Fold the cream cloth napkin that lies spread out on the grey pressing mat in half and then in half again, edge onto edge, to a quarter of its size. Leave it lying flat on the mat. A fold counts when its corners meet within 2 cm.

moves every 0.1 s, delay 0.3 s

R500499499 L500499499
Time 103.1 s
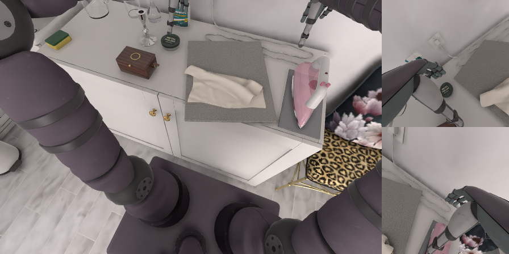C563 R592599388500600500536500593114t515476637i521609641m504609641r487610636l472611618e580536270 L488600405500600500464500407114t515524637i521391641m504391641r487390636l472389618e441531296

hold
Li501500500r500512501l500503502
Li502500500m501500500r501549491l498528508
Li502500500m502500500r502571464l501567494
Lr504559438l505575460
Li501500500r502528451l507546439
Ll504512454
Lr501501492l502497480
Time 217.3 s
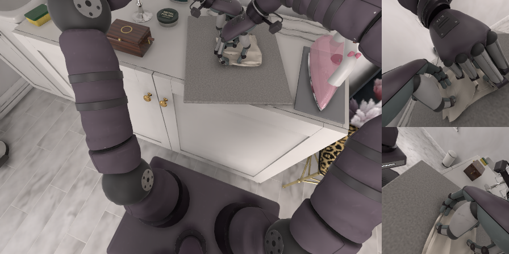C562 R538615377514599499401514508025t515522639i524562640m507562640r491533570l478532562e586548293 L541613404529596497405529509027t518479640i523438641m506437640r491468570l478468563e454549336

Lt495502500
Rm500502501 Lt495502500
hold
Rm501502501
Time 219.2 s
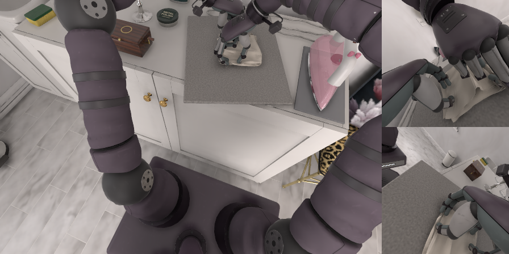C562 R538615377513599499401514508026t515522639i524562640m506562640r491533570l478532562e586548293 L542613405529596497405529509026t515478640i523438641m506437640r491468570l478468563e454550337

L503502504
L502502503
Rm500504502
hold
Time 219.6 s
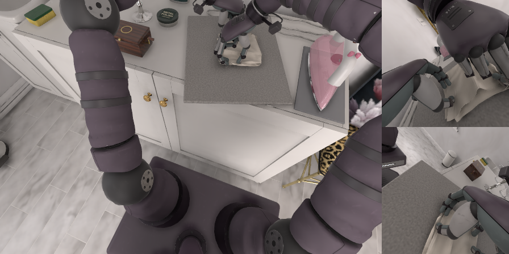C562 R538615377513599499401513508025t515522639i524562640m506562640r491533570l478532562e586548293 L543613408529596497405529509026t515479640i523438641m506437640r491468570l478468563e456552339

Rm500505502
hold
Rm500505503
R499500497 L499502497
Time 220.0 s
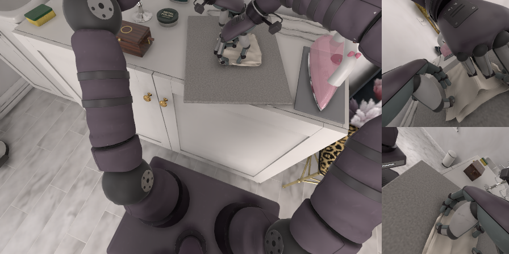C562 R538615377513599499401513508025t515522639i524562640m506562640r491533570l478532562e586548293 L543613408529596497405529509027t515479640i523438641m506437640r491468570l478468563e456552339

R497500495m501505503 L497502493t497502500
R496500494 L496502490
R496500493 L495502490t500503500
R496500493 L495501491t502504501
R497500493m500505502 L496501491t503504501
Lt503504501
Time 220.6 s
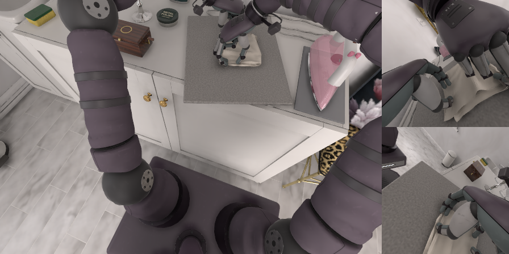C562 R537615375513599499401513508026t515522639i524562640m506562641r491533570l478532562e586547292 L541613405529596498405529509025t511477639i523438641m506437640r491468570l478468563e454550337

R499501497 L499501496t504504501
Lt504504501
Lt504505501
Lt504504501
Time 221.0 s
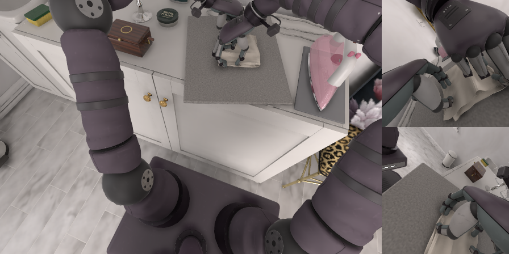C562 R536615374513599499401513508026t515522639i524562640m506563641r491533570l478532562e586546291 L541613404529596497405529509026t514478639i523438641m506437640r491468570l478468563e453549336

hold
Lt504504501
R500497498 L499501498
R502492498m501503501 L499501497
R503485497
R505478497m500499499 L500501497
R511468494m499497499 L499501495
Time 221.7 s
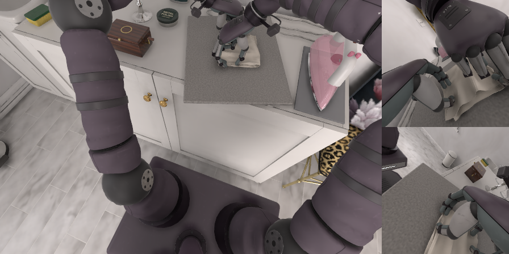C562 R536614374513599499401514508027t515522639i524562640m506566642r491533570l478532562e586546290 L540613403529596497405529509026t516478640i523438641m506437640r491468570l478468563e453549335

R519460491 L497501493t502504501
R531460487m500498499 L496501491t501504501
R540464485 L496501490
R540474487 L496501490
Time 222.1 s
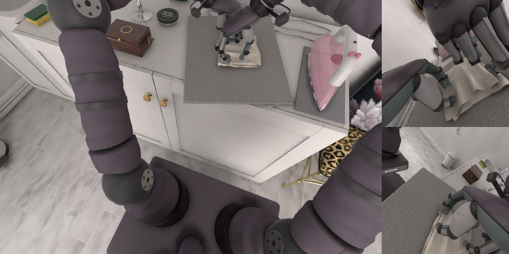C562 R540604372513599499401514508026t515522639i524562640m506564641r491533570l478532562e586544287 L540613402529596497405529509026t516479640i523438641m506437640r491468570l478468563e452548335

R533483490 L497501491
R520491494 L498501494t501504500
R509496497
L499501498
